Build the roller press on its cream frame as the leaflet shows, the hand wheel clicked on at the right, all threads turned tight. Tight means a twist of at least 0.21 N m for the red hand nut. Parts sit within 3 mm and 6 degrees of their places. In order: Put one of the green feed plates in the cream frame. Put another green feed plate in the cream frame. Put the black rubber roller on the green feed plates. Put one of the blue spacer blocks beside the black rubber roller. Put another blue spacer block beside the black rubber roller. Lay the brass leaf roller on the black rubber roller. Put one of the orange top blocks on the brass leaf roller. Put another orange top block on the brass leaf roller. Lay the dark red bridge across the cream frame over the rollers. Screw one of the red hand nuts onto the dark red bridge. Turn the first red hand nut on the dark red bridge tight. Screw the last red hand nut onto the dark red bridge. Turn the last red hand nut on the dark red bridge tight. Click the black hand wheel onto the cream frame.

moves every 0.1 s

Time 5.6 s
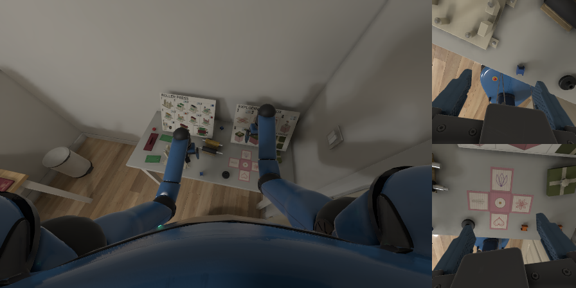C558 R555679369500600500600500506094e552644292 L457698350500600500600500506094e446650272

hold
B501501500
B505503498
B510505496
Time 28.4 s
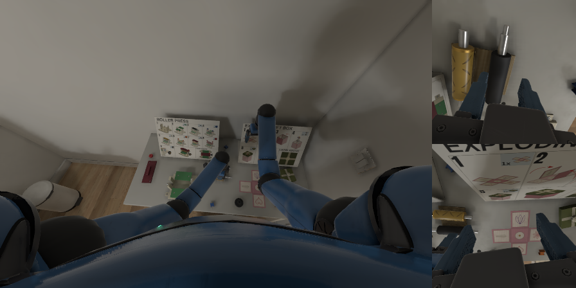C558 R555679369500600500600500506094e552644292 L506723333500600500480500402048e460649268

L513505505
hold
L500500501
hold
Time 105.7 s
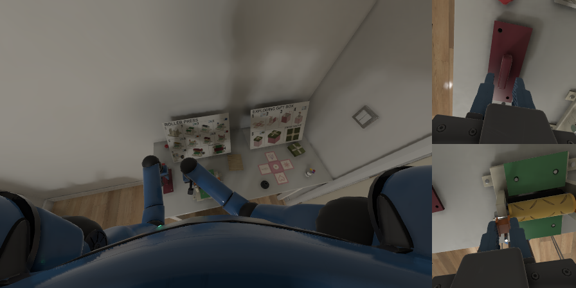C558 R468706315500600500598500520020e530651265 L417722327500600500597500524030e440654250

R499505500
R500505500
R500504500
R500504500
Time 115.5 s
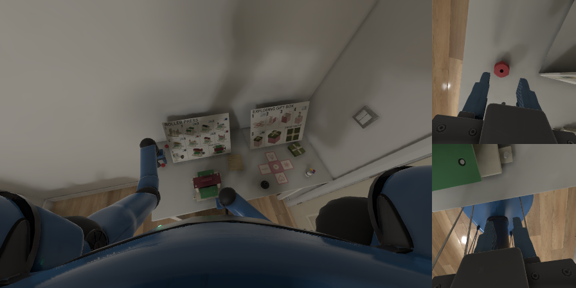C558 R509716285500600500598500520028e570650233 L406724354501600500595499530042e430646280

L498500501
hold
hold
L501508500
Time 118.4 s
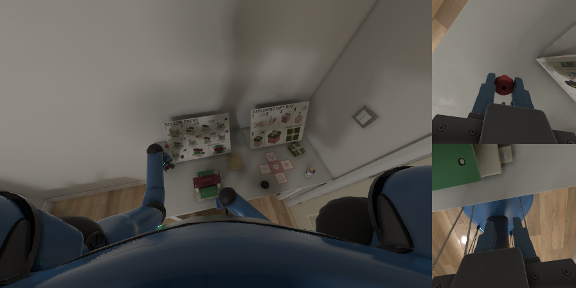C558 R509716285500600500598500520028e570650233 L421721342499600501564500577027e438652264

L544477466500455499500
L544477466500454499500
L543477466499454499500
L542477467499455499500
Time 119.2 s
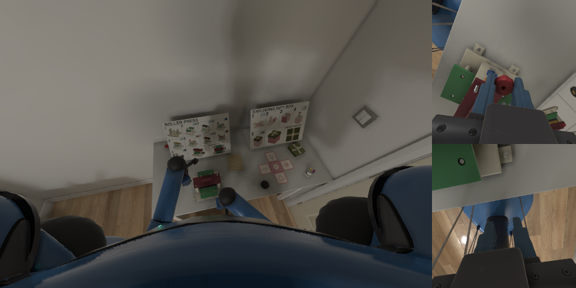C558 R509716285500600500598500520028e570650233 L458701313500600500440500580027e441654236

L527490479500471500500
L518500487499481499500
L509509494499491499500
L503509498
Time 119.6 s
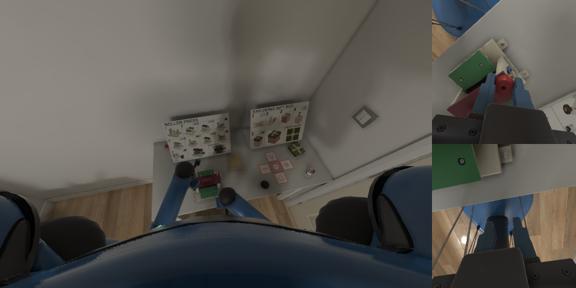C558 R509716285500600500598500520028e570650233 L466700307500600500419500558027e438653233

L501504500500499500500
hold
hold
hold
L501500501
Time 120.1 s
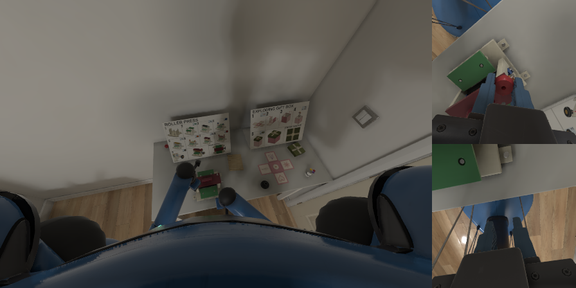C558 R509716285500600500598500520028e570650233 L466701307500600500418500557027e438653233

L502501503
L503501504
L504501504
L503501504
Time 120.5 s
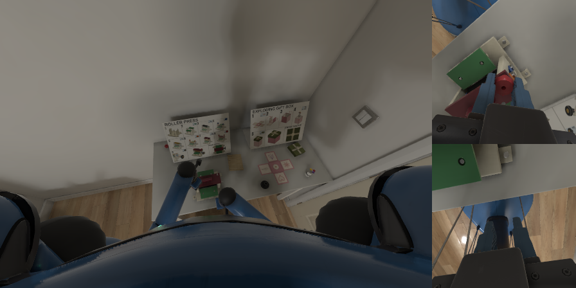C558 R509716285500600500598500520028e570650233 L467701308500600500418500557027e439654234

L503501504
L503501504
L503502504
L502503502
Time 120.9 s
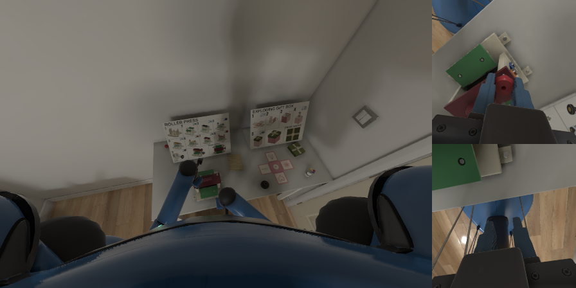C558 R509716285500600500598500520028e570650233 L469702310500600500418500557027e440654237

L501504500
L500505500
L499505500
L500505500
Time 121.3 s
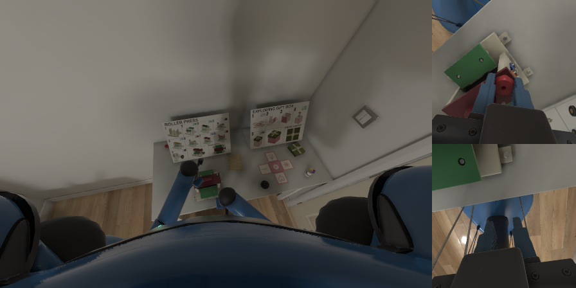C558 R509716285500600500598500520028e570650233 L469704310500600500418500557027e440654237

L500505499
L500505499
L500505500
L500503500
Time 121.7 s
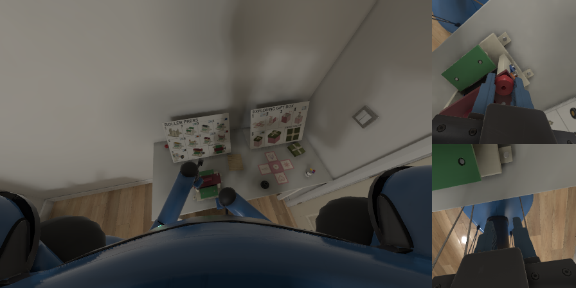C558 R509716285500600500598500520028e570650233 L469707310500600500418500557027e440654236

L500500500
hold
hold
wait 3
L500500500500504500500
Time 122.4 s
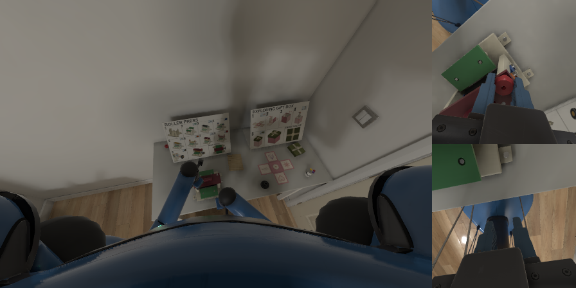C558 R509716285500600500598500520028e570650233 L469707310500600500419500558027e440654236

L500500500500523500500
L500500500500544500500
L500500500500553500500
L500500500500554500500
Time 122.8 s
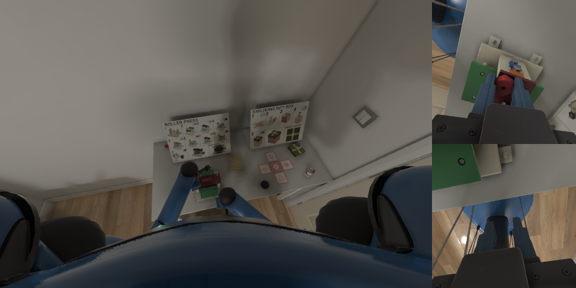C558 R509716285500600500598500520028e570650233 L469707310500600500471500596027e439654236

L500500500500554500500
L500500500500554500500
L500500500500554500500
L500500500500554500500
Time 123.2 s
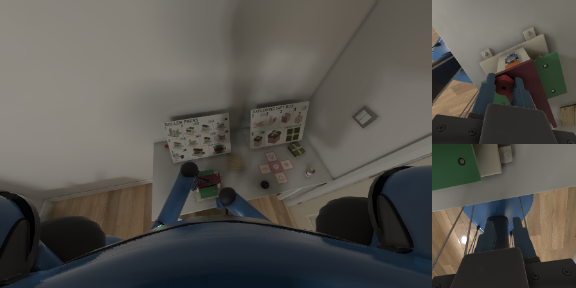C558 R509716285500600500598500520028e570650233 L469707310500600500551500586027e439654236

L500500500500554500500
L500500500500555500500
L500500500500555500500
L500500500500554500500
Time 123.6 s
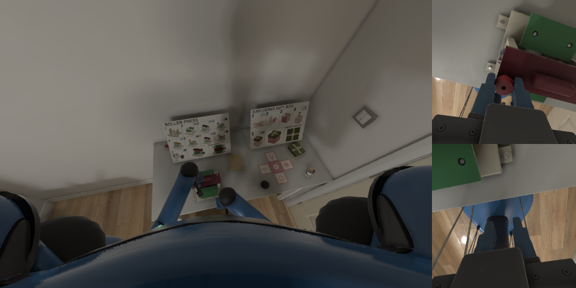C558 R509716285500600500598500520028e570650233 L469707310500600500598500520027e439654236

L500500500500554500500
L500500500500554500500
L500500500500555500500
L500500500500555500500
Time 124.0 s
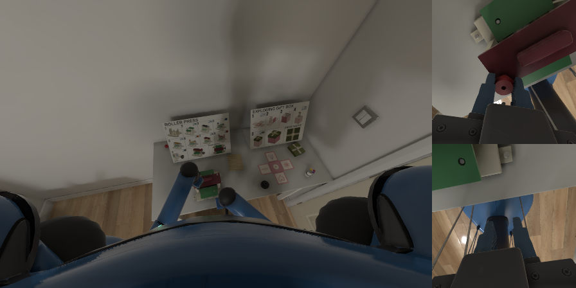C558 R509716285500600500598500520028e570650233 L469707310500600500581500441027e439654236

L501500500500554500500
L501500500500554500500
L501500500500555500500
L501500500500555500500
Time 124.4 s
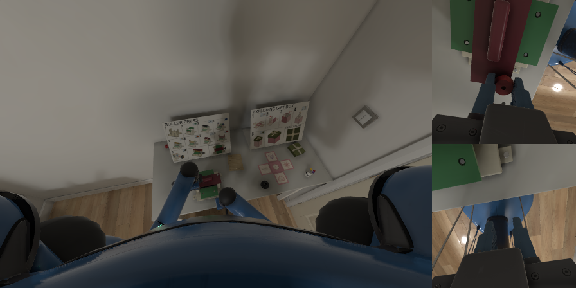C558 R509716285500600500598500520028e570650233 L469707310500600500511500401027e440654236

L501500500500555500500
L501500500500554500500
L501500500500554500500
L501500500500555500500
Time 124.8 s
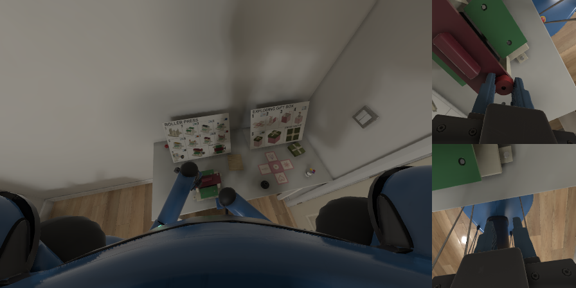C558 R509716285500600500598500520028e570650233 L469707310500600500433500425027e440654236

L501500500500555500500
L501500500500554500500
L500500500500554500500
L500500500500551500510
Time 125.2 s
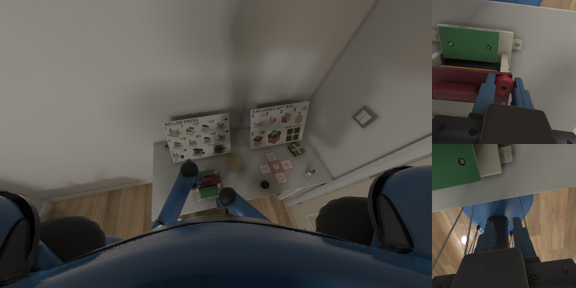C558 R509716285500600500598500520028e570650233 L469707310500600500400500498027e440654236

L500500500500532500500
hold
hold
hold
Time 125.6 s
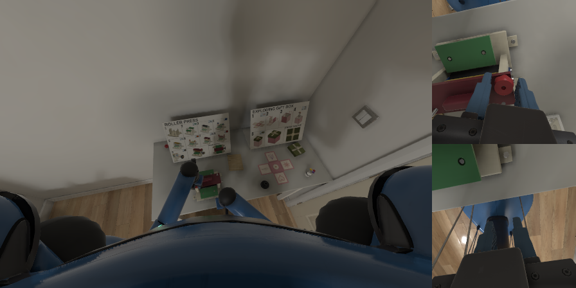C558 R509716285500600500598500520028e570650233 L469707310500600500401500517037e440654236

hold
L500500499500496500500
L500499499500477500500
L500499500500457500500
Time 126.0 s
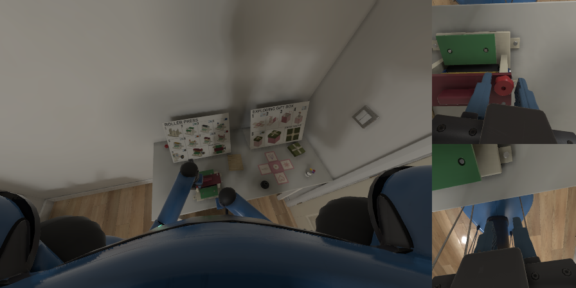C558 R509716285500600500598500520028e570650233 L469707310500600500400500492037e439654236

L500500500500447500500
L500500500500446500500
L500500500500446500500
L500500500500446501500
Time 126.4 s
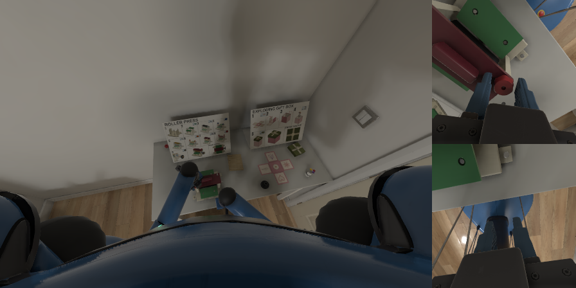C558 R509716285500600500598500520028e570650233 L469707310500600500438500421037e440654236

L500500500500445501500
L501499500500445500500
L500500500500446500500
L500500500500446500500
